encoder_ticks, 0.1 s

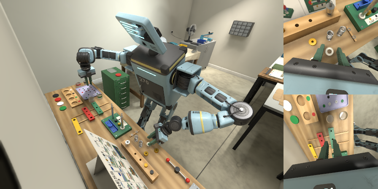R joints 109 68 -74 118 95 -103 -34, 416 -342 221, -1 -1 -100, -99 10 1, 15. L joints 110 82 -123 138 -139 30 -149, 368 249 46, 44 -46 -77, -72 -69 0, 41. Torso joints 444. Base. Camera 804 539 761, -62 -54 -58, -68 73 5
3290,2822,1210,3388,3132,871,1663,15,3294,2978,644,3617,461,2390,348,41,444,0,0,2048

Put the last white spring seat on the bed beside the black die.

3290,2821,1210,3388,3132,871,1662,15,3272,2966,646,3606,426,2381,374,41,444,0,0,2048
